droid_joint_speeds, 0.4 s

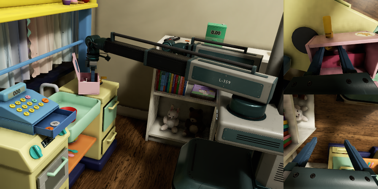R joints 13 8 1 0 -90 -13, 451 -260 27, 0 0 -100, 0 100 0, 80. L joints -19 193 228 0 -90 45, 827 -101 26, 0 0 -100, -44 90 0, 37. Torso joints 257. Camera 242 1170 590, 21 -89 -40, -96 -27 10

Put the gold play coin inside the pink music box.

[0.00, 0.000, 0.000, 0.00, 0.00, 0.00, 0.00, 0.00, 0.000, 0.000, 0.00, 0.00, 0.00, 0.35, 0.001]
